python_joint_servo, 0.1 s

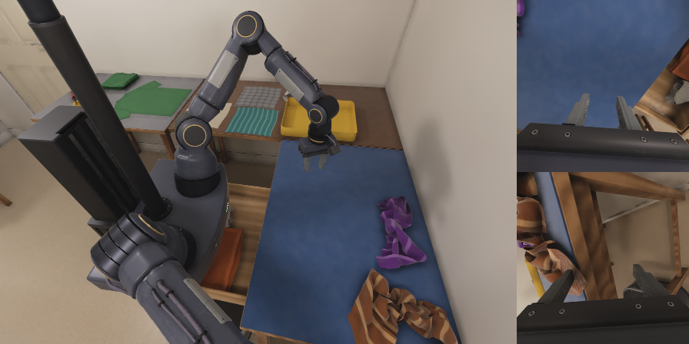R joints 32 80 1 42 31 67 -34, 615 -301 773, 19 73 -66, -17 -64 -75, 96. L joints 27 36 39 103 -48 61 -33, 461 219 981, 0 -1 -100, -93 -37 0, 43. Torso joints 575. Base. Camera 382 -400 1589, -13 68 -72, 99 14 -5
right.servo_j([0.562, 1.392, 0.020, 0.726, 0.541, 1.168, -0.588])
right.gripper.move(0.096)
left.servo_j([0.476, 0.621, 0.678, 1.792, -0.844, 1.072, -0.576])
left.gripper.move(0.043)
torso.move(0.575)
base.move(0.000, 0.000, 0.000)

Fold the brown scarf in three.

right.servo_j([0.569, 1.397, 0.017, 0.709, 0.536, 1.181, -0.586])
right.gripper.move(0.095)
